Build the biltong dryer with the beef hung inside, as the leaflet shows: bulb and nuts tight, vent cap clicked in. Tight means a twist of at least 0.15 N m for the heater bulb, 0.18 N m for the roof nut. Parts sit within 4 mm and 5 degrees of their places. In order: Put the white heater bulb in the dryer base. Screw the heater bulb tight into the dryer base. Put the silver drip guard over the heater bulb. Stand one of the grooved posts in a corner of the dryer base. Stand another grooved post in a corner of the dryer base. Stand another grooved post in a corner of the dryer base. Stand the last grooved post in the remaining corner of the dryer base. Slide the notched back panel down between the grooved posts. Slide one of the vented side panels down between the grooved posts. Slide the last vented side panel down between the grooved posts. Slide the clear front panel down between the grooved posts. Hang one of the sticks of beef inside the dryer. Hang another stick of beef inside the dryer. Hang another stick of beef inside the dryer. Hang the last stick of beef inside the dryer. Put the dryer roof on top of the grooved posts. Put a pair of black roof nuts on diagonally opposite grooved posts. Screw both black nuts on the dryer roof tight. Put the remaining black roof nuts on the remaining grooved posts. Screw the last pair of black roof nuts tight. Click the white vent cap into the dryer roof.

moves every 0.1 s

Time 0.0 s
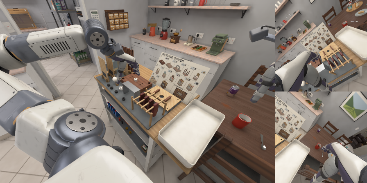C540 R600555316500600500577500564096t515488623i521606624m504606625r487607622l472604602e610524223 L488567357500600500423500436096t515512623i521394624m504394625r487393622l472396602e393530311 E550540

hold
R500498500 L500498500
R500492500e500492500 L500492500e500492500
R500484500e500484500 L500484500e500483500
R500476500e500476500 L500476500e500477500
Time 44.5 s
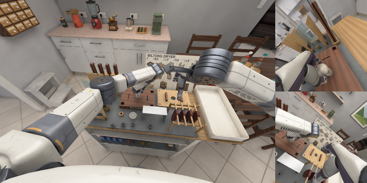C549 R545589331500600500511500599096t515488623i521606624m504606625r487607622l472604602e618569285 L500644372500600500600500500024t515480624i515425625m506456572r490460564l479461558e464580320 E506550

L499500500500551500500t500486497m500500497r500500497l501500497
L499500500500559500500t500486497i502516497m500500497r500500497
L500500500500560500500m500500497r500500497l501500498
L500500500500561500500m500500497r500500497l500500498
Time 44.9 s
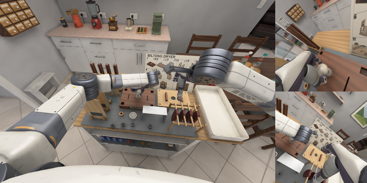C549 R545589331500600500511500599096t515488623i521606624m504606625r487607622l472604602e618569285 L500644372499600500572500431024t515480624i515426625m506456568r490460561l479461556e445578324 E506550

L500500500500561499500
L499500500500562499500m500500497r500500497l500500498e445484498
L499500500500562499500
L500500500500561499500m500500497r500499498l500499498e455481494
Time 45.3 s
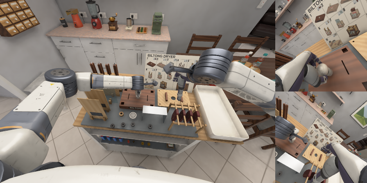C549 R545589331500600500511500599096t515488623i521606624m504606625r487607622l472604602e618569285 L500644371499600500498500400024t515480624i515426625m506456565r491460558l479460553e425572323 E506550

L500500500499559499500
L500500500499555499500
L499500501500545499500m500499499r499499499l500499499
L500500501500537499500e495483501
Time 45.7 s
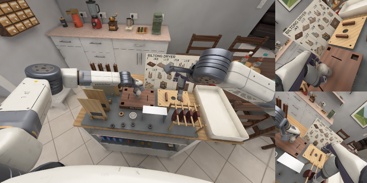C550 R545589331500600500511500599096t515488623i521606624m504606625r487607622l472604602e618569285 L500644371499600500436499423024t515480624i515426625m506456563r490459557l478459552e414566321 E506550

L500500501500532499500
L500499501499531499500m500499499r500498499l500499499
L499499501500529499500
L500499502500529499500
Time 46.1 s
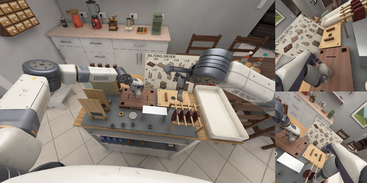C549 R545589331500600500511500599096t515488623i521606624m504606625r487607622l472604602e618569285 L499644371499600500411499455025t515480624i515426625m506455562r490457556l478458551e414562322 E506550

L500499502500529499500e501530495
L500499501500533500500e508539495
L500499501500539500500e519542496
L500500501500546500500
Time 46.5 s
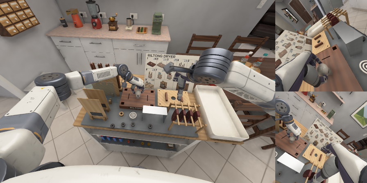C549 R545589331500600500511500599096t515488623i521606624m504606625r487607622l472604602e618569285 L500644371499600500400499499025t515480624i515426625m506455562r490457556l478458551e417575320 E506550

L500500501500551499500
L500500501500554500500
L501500500500543500500
L501499500500523500500
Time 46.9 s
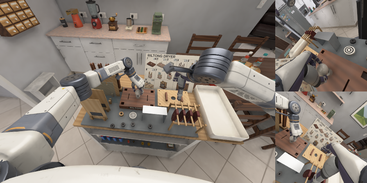C549 R545589331500600500511500599096t515488623i521606624m504606625r487607622l472604602e617569285 L499644371500600500418500557025t515480624i515426625m506455562r490457556l478458551e436579323 E506550

hold
hold
L500499501500500501500
hold
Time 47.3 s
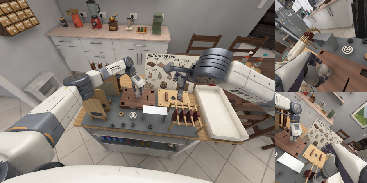C549 R545589331500600500511500599096t515488623i521606624m504606625r487607622l472604602e618569285 L500644372500600500419500559025t515480624i515426625m506455562r490457556l478458551e439579324 E506550

hold
L500499500500498500500t499489498i501510498
L500499500500493500500t499497500i500503500
L500499500500482500500t500501500i500499500
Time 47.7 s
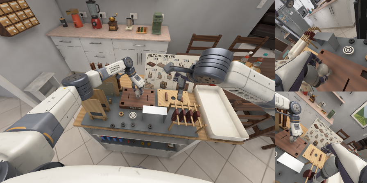C549 R545589331500600500511500599096t515488623i521606624m504606625r487607622l472604602e618569285 L500644371500600500416500554026t515481624i515425626m506455562r490457556l478458551e438579323 E506550

L500500500500470500500t501503500i500497500
L499500500500458500500t501504500i500496500e450502490
L499501500500451500500
L499500500500451500500t500501500m500501502r500501502l500501501
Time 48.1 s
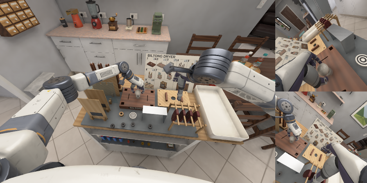C549 R545589331500600500511500599096t515488623i521606624m504606625r487607622l472604602e618569285 L500644372499600499400499502032t515485624i515422626m506455562r490457556l478458551e422580320 E506550

L500501499500456500500m500502507r500502504l500501503e467487493
L500500499501460500500m500502507r500503505l500501504
L501500499500462500500m500501507r500501506l501502506e485490497
L501500499500463499500m500500505
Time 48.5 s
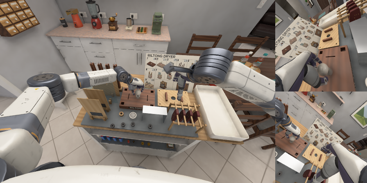C549 R545589331500600500511500599096t515488623i521606624m504606625r487607622l472604602e618569285 L499644372499600499413499451031t515485624i515422626m506457571r490459562l478460556e412575319 E506550

L501500499500463499500r500499503l500500502
L500500500500462500500m500499502r500500502l500500502
L500500500500456500500r500500502
L500500501501451500500m500500501
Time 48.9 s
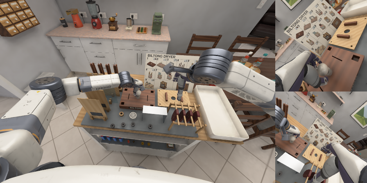C549 R545589331500600500511500599096t515488623i521606624m504606625r487607622l472604602e618569285 L500644371500600499450499413031t515485624i515422626m506456574r490459565l478460559e412578318 E506550

L501501501501445501500r500501501e529519504
L501500501500440501500
L501499501500438501500
L500501500500437501500e556516505
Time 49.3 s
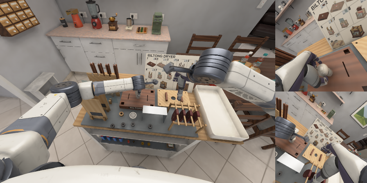C549 R545589331500600500511500599096t515488623i521606624m504606625r487607622l472604602e618569285 L500644372501600500526500403031t515485624i515421626m506457574r490460566l478461559e424585319 E506550

L500501500500437502500
L500501500499437502500
L500500499499437501500e564506497
L500501498499437501500
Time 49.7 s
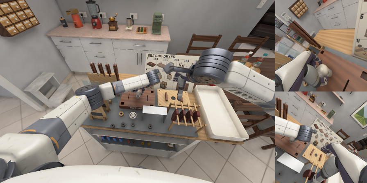C549 R545589331500600500511500599096t515488623i521606624m504606625r487607622l472604602e618569285 L499644372501600500589499454031t515485624i515421626m506457574r490460566l478461559e447590319 E506550

L500501498499441501500e558484499
L501501498499447501500e553474501
L500498500500455501500e546470501
L500499500500471500500
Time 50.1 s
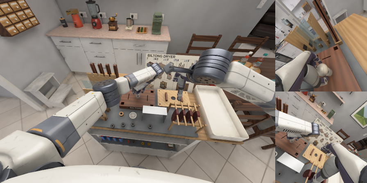C549 R545589331500600500511500599096t515488623i521606624m504606625r487607622l472604602e618569285 L500644372500600500599500514031t515485624i515421626m506457574r490460566l478461559e468582318 E506550

hold
hold
hold
hold
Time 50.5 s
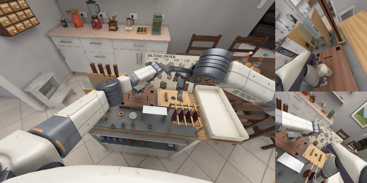C549 R545589331500600500511500599096t515488623i521606624m504606625r487607622l472604602e618569285 L500644372500600500597500525031t515485624i515421626m506457574r490460566l478461559e471580318 E506550

Lt500499500i500502500
L500500500500501500500t500495500i500506500
L500500499500503500500
L500500499500505500500t500495500i500506500e494497504
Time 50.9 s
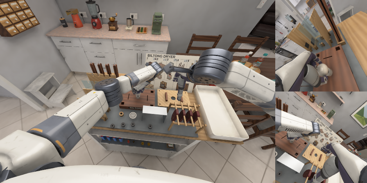C549 R545589331500600500511500599096t515488623i521606624m504606625r487607622l472604602e618569285 L499644372500600500597500522026t516482624i515425626m506457574r490460566l478461559e470581318 E506550

L500500499500506500500t499499500i500503499e493497505
L500499501500514500500t500494499i501508498m500500499r500500499l501500499e485494507
L500500500499526500500t500488498i501513497m500500497r500500497l501500497
L500500501500541500500t500486497i502515497e461494512
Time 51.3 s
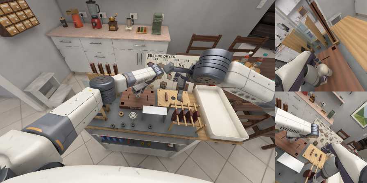C549 R545589331500600500511500599096t515488623i521606624m504606625r487607622l472604602e618569285 L499644372500600500600500498024t516481624i515426625m506457572r490460564l479460557e464579321 E506550

L500500500500552500500t501486497i502516497m500500497r500500497
L500499500500559500500m500500497r500500497l500500498
L500500500499560500500m500500497l500499498
L500499500500561499500m500500497r500500497l501499498
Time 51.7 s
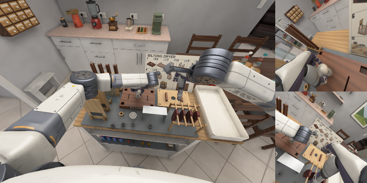C549 R545589331500600500511500599096t515488623i521606624m504606625r487607622l472604602e618569285 L500644372499600499570500429024t516481624i515427625m506456568r490460561l479460555e445576324 E506550

L500499500500560499500i502514497m500500497r500500497l500499498
L500499500500561499500e447483498
L500500500500562499500m500500497r500499498l500500498
L500500500500561499500e454481493
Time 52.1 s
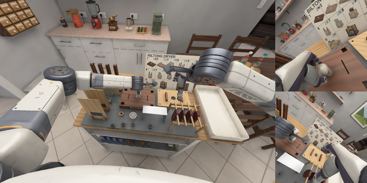C549 R545589331500600500511500599096t515488623i521606624m504606625r487607622l472604602e618569285 L499644372499600500496500400024t516481624i515427625m506456565r490460558l479459552e425570324 E506550

L500500499499559499500
L500499499499553499500t499486498m500499498r499499499l500499499
L500499500500542499500e486480498
L500499500500534499500
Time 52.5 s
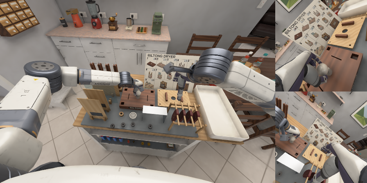C550 R545589331500600500511500599096t515488623i521606624m504606625r487607622l472604602e618569284 L499644371499600500435499424024t516480624i515426625m506455563r490459557l478458551e414564322 E506550

L500499500499529499500i502516497r500499499
L500499501499528499500
L500499501500528499500
L500499501500528500500e497521496
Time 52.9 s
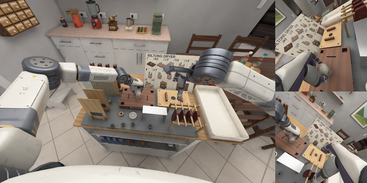C549 R545589331500600500511500599096t515488623i521606624m504606625r487607622l472604602e618569285 L499644371499600500412499453024t515480624i515426625m506455563r490458556l478458551e415560323 E506550

L500499501500528500500e498533494
L500499501500529500500e503538494
L500499501500536499500e514541495
L500499500500544499500e529539499
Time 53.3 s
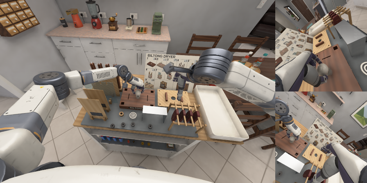C549 R545589331500600500511500599096t515488623i521606624m504606625r487607622l472604602e618569285 L500645372499600500400499494024t516480624i516426625m506455563r490458556l478458551e416574321 E506550

L500500500500551499500
L500500500500556500500
L500500500500548500500
L500499500500529500500
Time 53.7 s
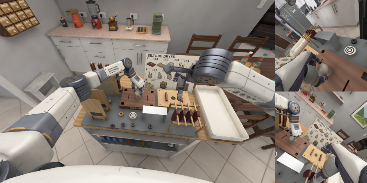C550 R545589331500600500511500599096t515488623i521606624m504606625r487607622l472604602e618569285 L499645371500600499417501556024t516480624i515426625m506455563r490458556l478458551e436580323 E506550

L500499500
hold
hold
hold
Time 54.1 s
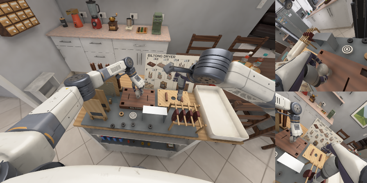C549 R545589331500600500511500599096t515488623i521606624m504606625r487607622l472604602e618569285 L500645372500600500420500559024t515480624i516427625m506455563r490458556l478458551e440579323 E506550

hold
L500499500500498500500t500492499i500508499
L500499500500493500500t500499500i500501500
L500499500500482500500t500502500i500498500
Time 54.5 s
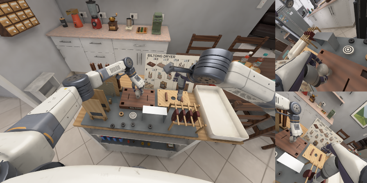C549 R545589331500600500511500599096t515488623i521606624m504606625r487607622l472604602e618569285 L500645372500600500416500555026t515481625i515425626m506455563r490458556l478458551e438579323 E506550

L500500500500470500500t500504500i500496500
L499500500500458500500i500496500
L499500500500450500500e447498488
L499500499500451500500m500501505r500501504l500501501
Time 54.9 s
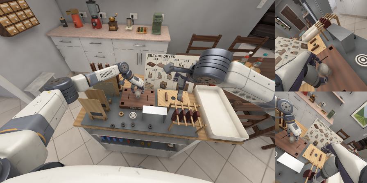C549 R545589331500600500511500599096t515488623i521606624m504606625r487607622l472604602e618569285 L499645372499600499400499501031t515485625i515421626m506455563r490458556l478458551e422581320 E506550

L500500499501456500500m500502507l501502505
L501500499501459500500m500501509r500501507l500501504
L501500500500461499500m500500506l500501503e484493496
L501500500500462499500m500499504r500501504l500500502
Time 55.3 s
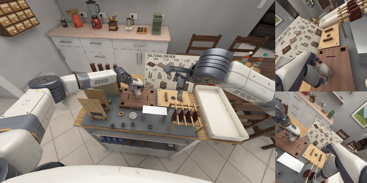C549 R545589331500600500511500599096t515488623i521606624m504606625r487607622l472604602e618569285 L499644372499600499414499450031t515485625i515421626m506457572r490460563l478460556e411576318 E506550

L500501499500462500500r500500502
L500500500500460500500r500500502l500500502
L500500500500455500500m500500501
L501500501500449500500l500500502
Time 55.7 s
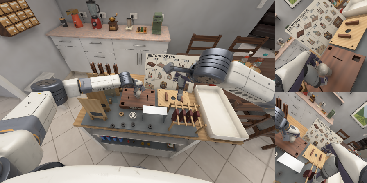C549 R545589331500600500511500599096t515488623i521606624m504606625r487607622l472604602e618569285 L499644371500600499453499412031t515485625i515421626m506456574r490460566l478460558e412580317 E506550

L501500501501443501500
L500500501501440501500l501500501e542518506
L500500501500437501500
L500500501500437501500l501501501
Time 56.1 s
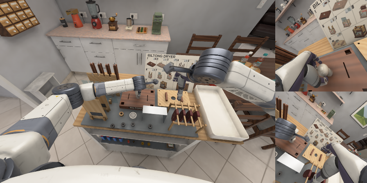C549 R545589331500600500511500599096t515488623i521606624m504606625r487607622l472604602e618569285 L499644372501600500520500402031t515485625i515421626m506456574r490460566l479460559e426587318 E506550

L501501500499437501500e562512502
L501501499499438502500
L500500499499437501500
L500501498499437501500e564495497
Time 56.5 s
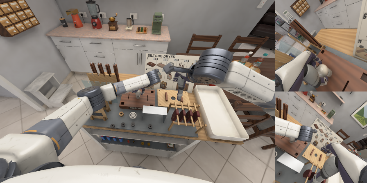C549 R545589331500600500511500599096t515488623i521606624m504606625r487607622l472604602e618569285 L499644372501600500591499458031t515485625i515421626m506456574r490460566l479461560e449591318 E506550

L500502498499442501500e557481500
L501501498499448501500e552470503
L500499499499458501500
L500498500500475501500
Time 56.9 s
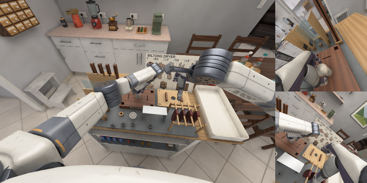C549 R545589331500600500511500599096t515488623i521606624m504606625r487607622l472604602e618569285 L499645372500600500598500521031t515485625i515421626m506456574r490460566l479461560e469583318 E506550

hold
L499500500500499500500
hold
Lt500496500i500504500
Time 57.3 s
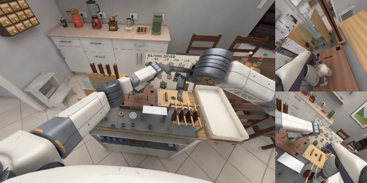C549 R545589331500600500511500599096t515488623i521606624m504606625r487607622l472604602e618569285 L499644372500600500597500525031t515485625i515421626m506456574r490460566l479461560e472582317 E506550

L500500500500502500500t500495500i500505500e497497503
L500500500500503500500t500495500i500505500e494496504
L500499500500505500500t499500500i500506500e492497504
L500500500500507500500t500497499i500505499e491499503
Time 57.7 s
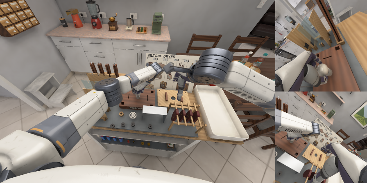C549 R545589331500600500511500599096t515488623i521606624m504606625r487607622l472604602e618569285 L499644372500600500598500520026t515482625i515426626m506456574r490460566l479461560e470581318 E506550

L500499500500517500500t500491498i501510498m500500498r500500498l500500498e480497507
L500500500500529500500t501484497i502514497m500500497r500500497
L500500500500543499500m500500497l501500497e456496512
L500500500500553499500i501515497m500500497r500500497
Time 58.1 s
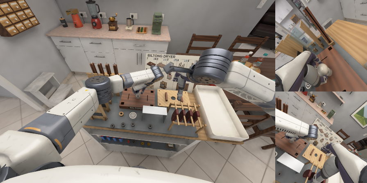C549 R545589331500600500511500599096t515488623i521606624m504606625r487607622l472604602e618569285 L499645372500600500597500478024t515480624i515426626m506456571r490460563l479461557e459580321 E506550

L499499500500560500500m500500497r500500497l501499497
L499500500500561500500m500500497r500500497
L500500500499562500500t500485497i502515497m500500497r500500497l500500498
L500499500499561499500m500500497r500500497l500500498
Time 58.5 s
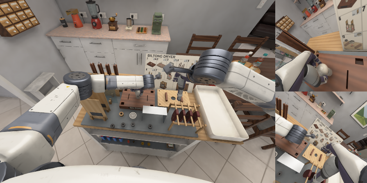C549 R545589331500600500511500599096t515488623i521606624m504606625r487607622l472604602e618569285 L499645372499600499551500414024t516481624i515427625m506456567r490460560l479461554e438577324 E506550

L500499500500562499500e446484497
L500499500500561499500t499485497m500500497r500499498l500499498
L500499500500561499500e457481494
L500500500499559499500
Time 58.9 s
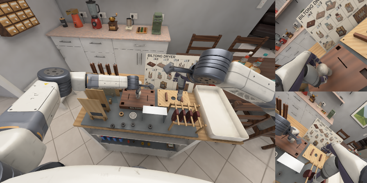C550 R545589331500600500511500599096t515488623i521606624m504606625r487607622l472604602e618569285 L500645371499600499473499404024t516480624i515427625m506456564r491459557l479460552e420571322 E506550

L499499500500552499500m500499498r499499499l500499499
L499499500500542498500e488483499
L499499500500533498500
L499499501499530499500t499487498r500499499l500499499
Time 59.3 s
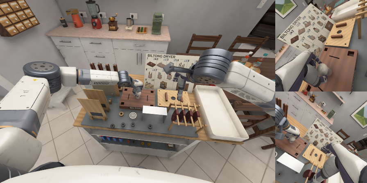C550 R545589331500600500511500599096t515488623i521606624m504606625r487607622l472604602e618569284 L499645371499600500426500433024t515479624i515426625m506455562r490459557l478459551e413564322 E506550

L499499501499529500500
L500499502500529500500
L500499502500528499500e499523496
L500499502500528499500e501535494
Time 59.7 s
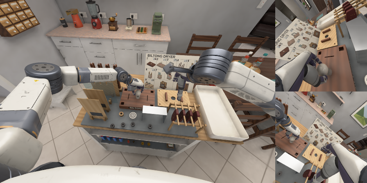C549 R545589331500600500511500599096t515488623i521606624m504606625r487607622l472604602e618569285 L499645371499600500406499465024t515480624i515426625m506455562r490458556l478458551e414565322 E506550

L500499502499532499500e509541494
L500499502500540500500e522541496
L500499501500546499500e535534500
L500500501499551499500
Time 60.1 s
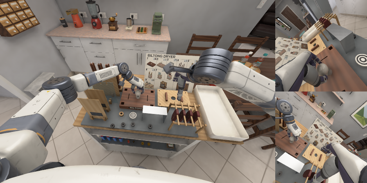C549 R545589331500600500511500599096t515488623i521606624m504606625r487607622l472604602e618569285 L499645372500600501402500518024t515480625i515426626m506455562r490458556l478458551e421580320 E506550

L500500501499554500500
L500499501499541500500
L500499500499520500500
L500499500
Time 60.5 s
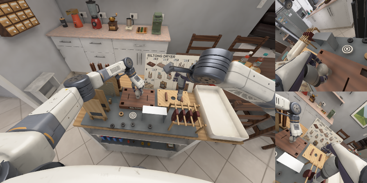C549 R545589331500600500511500599096t515488623i521606624m504606625r487607622l472604602e617569285 L499645371500600500420501559024t515480625i515426626m506455562r490458556l478458551e439580323 E506550

L500499500500501501500
hold
hold
L500499501500497500500t500492498i501510498
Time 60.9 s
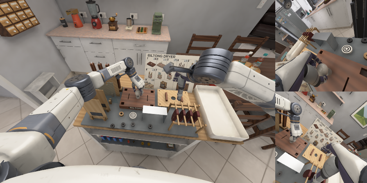C549 R545589331500600500511500599096t515488623i521606624m504606625r487607622l472604602e618569285 L499645371499600500420500560024t515480625i515426626m506455562r490458556l478458551e440580323 E506550

L500499500500492500500t500499500i500502500
L500499500500481500500t500501500i500498500
L500499501500470500500t500503500i500496500e460504493
L499500501500457500500t500504500i500495500
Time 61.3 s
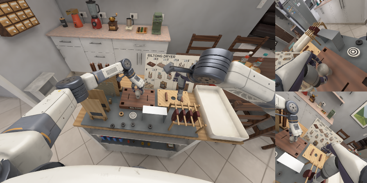C550 R545589331500600500511500599096t515488623i521606624m504606625r487607622l472604602e618569285 L500645372499600500406499535029t514483624i515423626m506455562r490458556l478458551e432581322 E506550

L499501499500450500500
L499500498500451499500i500499500m500501504r500502502l500501501e455495489
L501499499501456499500t501501500m500502507r500502506l501502505
L501500500501460499500t501500500m500501509r500501505l500502504
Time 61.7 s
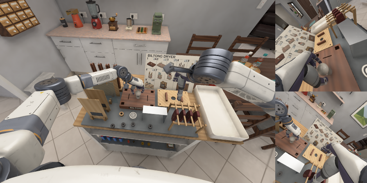C549 R545589331500600500511500599096t515488623i521606624m504606625r487607622l472604602e618569285 L499645372499600500404499473031t515485625i515421626m506457568r490460560l478460554e415580318 E506550

L501501499500462499500r500500503l501502504e485495496
L500501499499462500500m500499504r500500502l500501504
L500500499499462500500m500500503r500500502l501501504
L500500500500458500500m500500502r500500502l500500503
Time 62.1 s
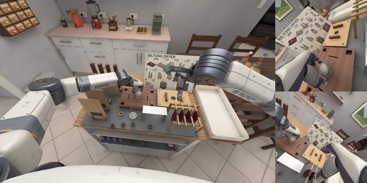C549 R545589331500600500511500599096t515488623i521606624m504606625r487607622l472604602e618569285 L499645371499600499425499434032t515485625i515421626m506457573r490460562l478461558e411579317 E506550

L500500501501455500500r500500502
L501500501501450500500r500500502
L501500501500446501500r500500502
L501500501500444501500r500500502
